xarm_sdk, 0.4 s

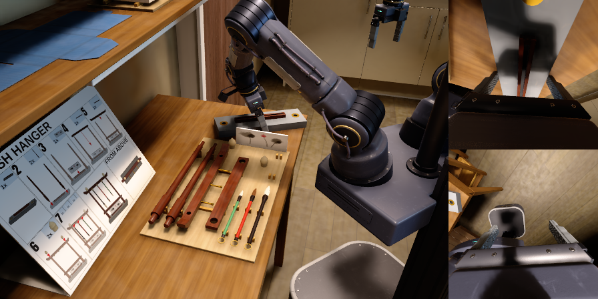R 369 -249 1040, 0 0 -100, 0 -100 0, 110. L 455 191 820, -11 -32 -94, 94 -33 0, 104. Base. Camera -481 884 1498, 71 -42 -57, -51 -86 -1
right.set_servo_cartesian([368.8, -248.6, 1039.6, -180.0, 0.1, 0.0])
right.set_gripper_position(850)
left.set_servo_cartesian([454.8, 191.0, 819.8, 179.7, 19.8, 70.6])
left.set_gripper_position(803)
base.move(0.0, 0.0, 0.0)

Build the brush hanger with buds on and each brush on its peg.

right.set_servo_cartesian([369.0, -248.8, 1039.2, -180.0, 0.1, 0.0])
left.set_servo_cartesian([453.7, 192.1, 832.3, 180.1, 19.8, 70.8])
left.set_gripper_position(850)
